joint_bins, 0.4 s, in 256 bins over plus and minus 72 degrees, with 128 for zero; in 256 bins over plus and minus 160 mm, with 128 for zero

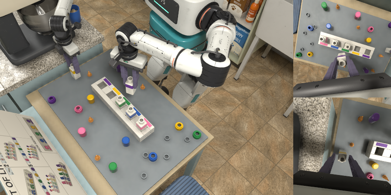R joints 92 29 -99 80 -87 83 -138, 533 -160 80, 0 -1 -100, -15 99 -1, 54. L joints 110 40 -100 113 105 -87 -78, 403 147 182, 0 0 -100, 51 -86 0, 33. Torso joints 327. Base. Camera 729 717 1019, -33 -47 -82, -82 57 1

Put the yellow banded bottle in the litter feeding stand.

126 128 127 127 127 126 128 58 128 128 128 128 128 128 128 53 128 128 128 128
